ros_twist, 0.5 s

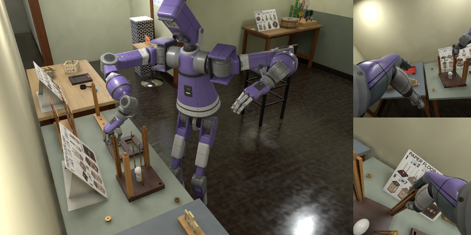R 528 -154 245, 2 3 -100, 84 -54 0, 18, tips 15 29 124, 24 61 126, 6 62 125, -10 43 56. L 288 400 490, 17 -38 -91, -95 20 -26, 96, tips 15 12 123, 21 -106 124, 4 -106 125, -13 -107 122. Base. Camera 1375 747 1095, -73 -45 -51, -52 85 -2

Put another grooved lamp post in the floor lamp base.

right_twist: {linear: {x: 0.000, y: 0.000, z: 0.014}, angular: {x: 0.00, y: 0.00, z: 0.00}}
right_gripper: {position: 0.021}
right_thumb: {thumb_x: -0.005, thumb_y: -0.034, thumb_z: 0.008}
right_index: {index_x: 0.003, index_y: 0.023, index_z: 0.006}
right_middle: {middle_x: 0.001, middle_y: 0.018, middle_z: 0.005}
right_ring: {ring_x: 0.000, ring_y: 0.000, ring_z: 0.000}
left_twist: {linear: {x: 0.000, y: 0.000, z: 0.000}, angular: {x: 0.00, y: 0.00, z: 0.00}}
left_gripper: {position: 0.096}
left_thumb: {thumb_x: 0.000, thumb_y: 0.000, thumb_z: 0.000}
left_index: {index_x: 0.000, index_y: 0.000, index_z: 0.000}
left_middle: {middle_x: 0.000, middle_y: 0.000, middle_z: 0.000}
left_ring: {ring_x: 0.000, ring_y: 0.000, ring_z: 0.000}
cmd_vel: {linear: {x: 0.000, y: 0.000}, angular: {z: 0.000}}
